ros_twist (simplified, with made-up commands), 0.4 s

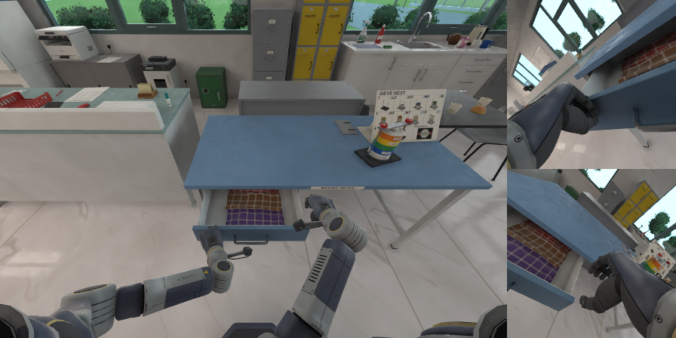R 480 -204 894, 24 0 -97, 97 0 24, 50, tips 15 15 124, 21 79 125, 4 79 125, -13 79 122, -28 82 109. L 473 161 740, 43 18 -88, -80 -36 -47, 0, tips 14 -39 124, 21 -48 124, 4 -46 123, -13 -51 122, -28 -53 109. Base. Head 0 44. Camera 111 2 1479, 72 0 -69, 0 -100 0

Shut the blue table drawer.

right_twist: {linear: {x: 0.000, y: 0.000, z: 0.000}, angular: {x: 0.00, y: 0.00, z: 0.00}}
right_gripper: {position: 0.050}
right_thumb: {thumb_x: 0.000, thumb_y: 0.000, thumb_z: 0.000}
right_index: {index_x: 0.000, index_y: 0.000, index_z: 0.000}
right_middle: {middle_x: 0.000, middle_y: 0.000, middle_z: 0.000}
right_ring: {ring_x: 0.000, ring_y: 0.000, ring_z: 0.000}
right_little: {little_x: 0.000, little_y: 0.000, little_z: 0.000}
left_twist: {linear: {x: 0.095, y: 0.000, z: -0.003}, angular: {x: 0.05, y: -0.11, z: -0.26}}
left_gripper: {position: 0.000}
left_thumb: {thumb_x: 0.000, thumb_y: 0.003, thumb_z: 0.001}
left_index: {index_x: 0.000, index_y: 0.000, index_z: 0.000}
left_middle: {middle_x: 0.000, middle_y: 0.000, middle_z: 0.000}
left_ring: {ring_x: 0.000, ring_y: 0.000, ring_z: 0.000}
left_little: {little_x: 0.000, little_y: 0.000, little_z: 0.000}
cmd_vel: {linear: {x: 0.000, y: 0.000}, angular: {z: 0.000}}
head: {pan: 0.00, tilt: 0.00}
